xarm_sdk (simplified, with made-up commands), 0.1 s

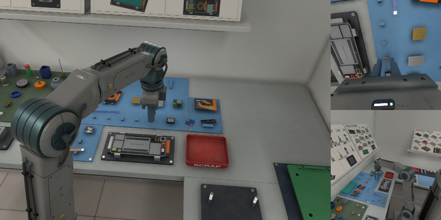R 413 -262 33, 0 0 -100, 99 -17 0, 24. Base. Camera -253 -221 666, 73 -9 -67, -10 -99 3
arm.set_servo_cartesian([413.5, -261.5, 32.8, 179.9, 0.0, 80.1])
arm.set_gripper_position(187)
base.move(0.0, 0.0, 0.0)

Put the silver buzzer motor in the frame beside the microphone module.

arm.set_servo_cartesian([413.5, -261.5, 30.8, 179.9, 0.0, 80.0])
arm.set_gripper_position(133)
base.move(-0.1, 0.0, 0.0)
